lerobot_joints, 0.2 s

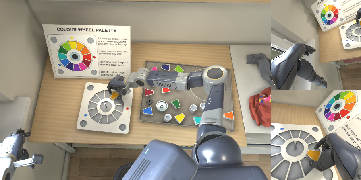R joints 30 79 -110 79 92 -28 18, 532 -3 800, -19 28 -94, 82 57 0, 23, tips 15 21 124, 15 73 126, 6 45 63, -10 43 56, -22 42 51. L joints -91 -67 145 128 84 -113 20, 317 353 1052, 0 0 -100, -100 0 0, 96, tips 15 12 123, 21 -106 124, 4 -106 125, -13 -107 122, -28 -104 102. Torso joints 526. Base. Camera 70 39 1847, 39 -13 -91, -33 -95 0
{"right_j1.pos": 29.6, "right_j2.pos": 79.1, "right_j3.pos": -109.7, "right_j4.pos": 78.6, "right_j5.pos": 92.2, "right_j6.pos": -27.7, "right_j7.pos": 17.5, "right_grip.pos": 24, "right_thumb_x.pos": 14.7, "right_thumb_y.pos": 20.7, "right_thumb_z.pos": 124.4, "right_index_x.pos": 15.4, "right_index_y.pos": 73.0, "right_index_z.pos": 125.7, "right_middle_x.pos": 6.4, "right_middle_y.pos": 45.2, "right_middle_z.pos": 63.1, "right_ring_x.pos": -10.2, "right_ring_y.pos": 43.1, "right_ring_z.pos": 56.3, "right_little_x.pos": -22.1, "right_little_y.pos": 41.6, "right_little_z.pos": 51.3, "left_j1.pos": -90.5, "left_j2.pos": -66.6, "left_j3.pos": 144.5, "left_j4.pos": 127.6, "left_j5.pos": 83.5, "left_j6.pos": -113.0, "left_j7.pos": 19.7, "left_grip.pos": 100, "left_thumb_x.pos": 15.0, "left_thumb_y.pos": 12.0, "left_thumb_z.pos": 123.1, "left_index_x.pos": 21.1, "left_index_y.pos": -105.7, "left_index_z.pos": 124.2, "left_middle_x.pos": 4.0, "left_middle_y.pos": -106.2, "left_middle_z.pos": 125.3, "left_ring_x.pos": -12.6, "left_ring_y.pos": -106.9, "left_ring_z.pos": 121.5, "left_little_x.pos": -28.2, "left_little_y.pos": -104.4, "left_little_z.pos": 102.2, "t1.pos": 526.1, "forward.pos": 0.0, "left.pos": 0.0, "turn_left.pos": 0.0}

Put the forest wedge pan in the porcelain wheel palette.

{"right_j1.pos": 30.8, "right_j2.pos": 81.6, "right_j3.pos": -109.1, "right_j4.pos": 81.4, "right_j5.pos": 91.1, "right_j6.pos": -28.6, "right_j7.pos": 20.6, "right_grip.pos": 28, "right_thumb_x.pos": 14.8, "right_thumb_y.pos": 18.3, "right_thumb_z.pos": 124.4, "right_index_x.pos": 15.4, "right_index_y.pos": 75.5, "right_index_z.pos": 125.9, "right_middle_x.pos": 6.4, "right_middle_y.pos": 44.5, "right_middle_z.pos": 68.5, "right_ring_x.pos": -10.2, "right_ring_y.pos": 41.3, "right_ring_z.pos": 60.9, "right_little_x.pos": -22.1, "right_little_y.pos": 40.6, "right_little_z.pos": 55.3, "left_j1.pos": -90.5, "left_j2.pos": -66.6, "left_j3.pos": 144.6, "left_j4.pos": 127.7, "left_j5.pos": 83.5, "left_j6.pos": -113.1, "left_j7.pos": 19.7, "left_grip.pos": 100, "left_thumb_x.pos": 15.0, "left_thumb_y.pos": 12.0, "left_thumb_z.pos": 123.1, "left_index_x.pos": 21.1, "left_index_y.pos": -105.7, "left_index_z.pos": 124.2, "left_middle_x.pos": 4.0, "left_middle_y.pos": -106.2, "left_middle_z.pos": 125.3, "left_ring_x.pos": -12.6, "left_ring_y.pos": -106.9, "left_ring_z.pos": 121.5, "left_little_x.pos": -28.2, "left_little_y.pos": -104.4, "left_little_z.pos": 102.2, "t1.pos": 526.2, "forward.pos": 0.0, "left.pos": 0.0, "turn_left.pos": 0.0}
